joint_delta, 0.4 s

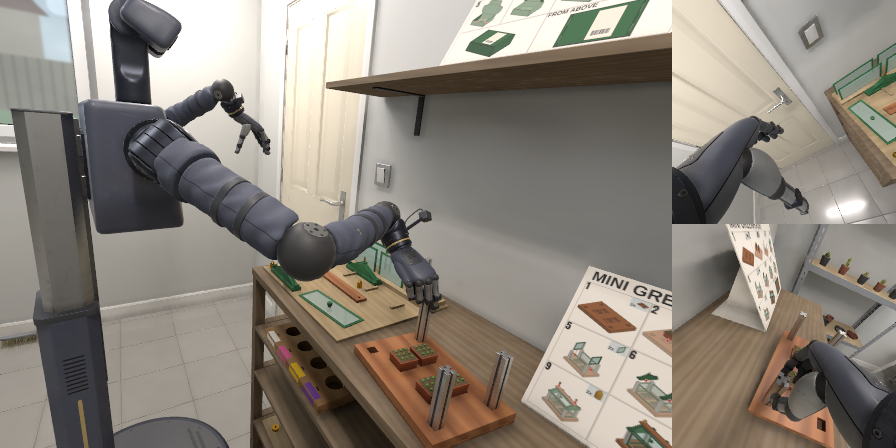R joints 45 59 -48 92 28 -105 127, 538 -513 119, 25 -10 -96, -24 -97 4, 17, tips 16 24 124, 15 69 125, 6 43 71, -10 40 63, -22 40 56. L joints 103 67 -69 125 82 -94 56, 456 259 388, 0 0 -100, -100 0 0, 96, tips 15 12 123, 21 -106 124, 4 -106 125, -13 -107 122, -28 -104 102. Torso joints 774. Base. Camera -79 -930 484, 60 75 -26, 79 -61 8

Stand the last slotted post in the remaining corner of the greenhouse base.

R529507511519513470460501t499500500i500500500m500501503r500500503l500500502 L500501500500500500500500 B500500500
